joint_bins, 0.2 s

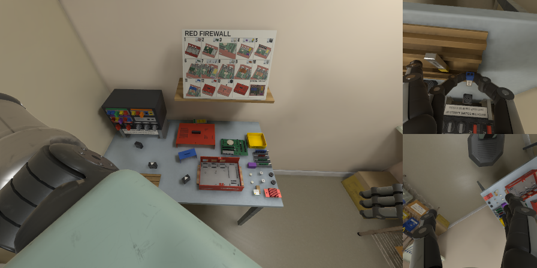R joints 152 53 -126 131 -81 37 70, 384 -270 1329, 0 0 -100, 0 100 0, 126, tips 0 -75 145, 23 74 147, 0 74 147, -23 74 147. L joints 20 91 -122 110 44 -27 14, 150 563 890, 44 24 -87, -51 86 -2, 10, tips 0 15 145, 23 -91 139, 0 -13 146, -23 -90 139. Torso joints 933. Base. Camera 116 44 1655, 54 36 -76, 56 -83 0

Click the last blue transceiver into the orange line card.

128 128 128 128 128 128 128 255 128 128 128 128 128 128 128 128 128 128 128 128 128 140 130 140 127 130 122 0 128 128 128 128 130 129 128 128 128 128 132 131 128 128 128 128
